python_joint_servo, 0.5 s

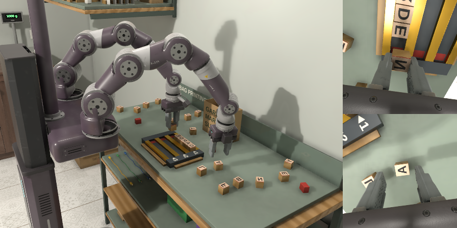R joints 26 40 19 84 17 40 67, 475 -346 898, 4 18 -98, 96 -28 -1, 52. L joints -32 37 26 77 0 41 120, 446 -49 902, -1 2 -100, -100 3 1, 29. Torso joints 719. Base. Camera -264 -1144 1526, 50 77 -40, 84 -54 2
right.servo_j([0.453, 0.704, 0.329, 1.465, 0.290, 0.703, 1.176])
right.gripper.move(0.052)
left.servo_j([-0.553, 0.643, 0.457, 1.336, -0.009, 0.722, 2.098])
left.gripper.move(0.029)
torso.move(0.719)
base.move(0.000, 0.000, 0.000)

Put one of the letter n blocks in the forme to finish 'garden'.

right.servo_j([0.469, 0.763, 0.334, 1.420, 0.285, 0.679, 1.170])
left.servo_j([-0.559, 0.724, 0.459, 1.278, -0.005, 0.688, 2.124])
left.gripper.move(0.019)
